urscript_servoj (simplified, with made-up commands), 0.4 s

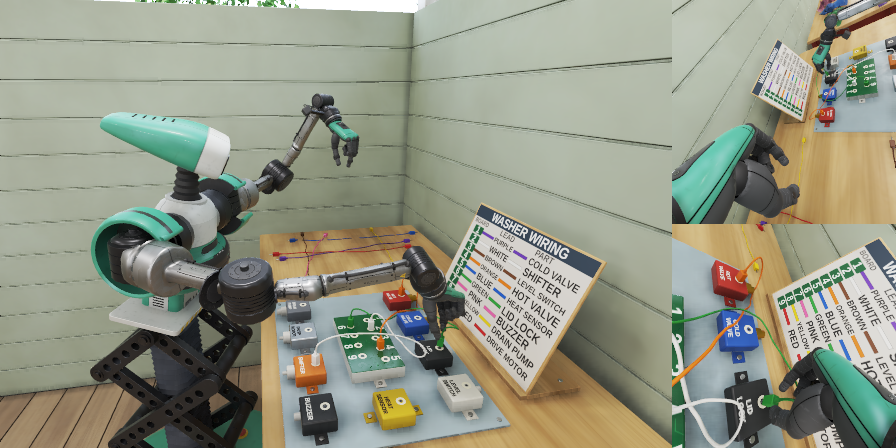R joints 96 23 -79 47 100 -61 -48, 713 -114 84, 16 -8 -98, 43 90 0, 10, tips 15 29 124, 15 65 125, 6 44 74, -10 40 66, -21 39 59. L joints 108 74 -43 92 103 -108 -6, 422 386 378, 0 0 -100, -85 52 0, 15, tips 15 -26 124, 16 -68 126, 6 -44 74, -10 -40 66, -21 -39 60. Torso joints 205. Base. Camera 593 -904 594, -14 94 -32, 99 15 0
right: servoj([1.6793, 0.3928, -1.3822, 0.8235, 1.7460, -1.0668, -0.8392])
right: rq_move(227)
right: set_thumb([0.015, 0.029, 0.124])
right: set_index([0.015, 0.065, 0.125])
right: set_middle([0.006, 0.044, 0.074])
right: set_ring([-0.010, 0.040, 0.066])
right: set_little([-0.021, 0.039, 0.059])
left: servoj([1.8828, 1.2964, -0.7531, 1.6031, 1.7899, -1.8772, -0.1024])
left: rq_move(214)
left: set_thumb([0.015, -0.026, 0.124])
left: set_index([0.016, -0.068, 0.126])
left: set_middle([0.006, -0.044, 0.074])
left: set_ring([-0.010, -0.040, 0.066])
left: set_little([-0.021, -0.039, 0.060])
set_torso([0.205])
set_base([0.000, 0.000, 0.0000])

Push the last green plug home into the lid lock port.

right: servoj([1.6506, 0.4339, -1.3506, 0.8745, 1.7644, -1.0248, -0.8664])
right: rq_move(254)
right: set_thumb([0.015, 0.036, 0.124])
right: set_index([0.016, 0.058, 0.126])
right: set_little([-0.021, 0.039, 0.060])
left: set_thumb([0.015, -0.025, 0.124])
left: set_index([0.015, -0.068, 0.126])
left: set_little([-0.021, -0.040, 0.060])
set_base([0.000, 0.000, 0.0001])
